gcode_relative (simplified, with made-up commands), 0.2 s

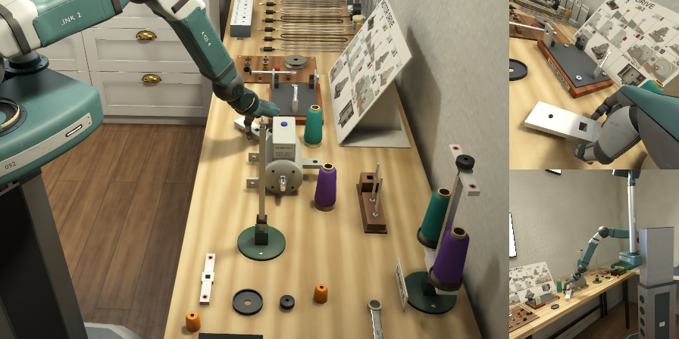R 191 646 22, -19 11 -98, 50 87 0, 30, tips 15 15 124, 16 78 125, 6 43 74. Base. Camera 917 -400 848, -46 65 -60, 81 58 0

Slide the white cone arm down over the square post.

G91 G1 X0.0 Y0.0 Z0.0 A-0.1 B-0.2 C-0.1 S22.4
M100 (thumb) -0.1 6.3 0.0
M100 (index) 0.0 -5.1 0.0
